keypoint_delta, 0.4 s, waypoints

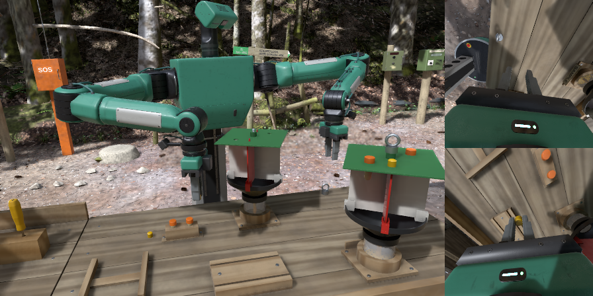R -86 372 776, 0 100 0, 16 0 99, 16. L 396 381 1086, 0 100 0, 26 0 -97, 32. Base. Camera 1368, -1 29 96, 100 4 0

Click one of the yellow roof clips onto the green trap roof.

R585382576504500516498500484 L500500500
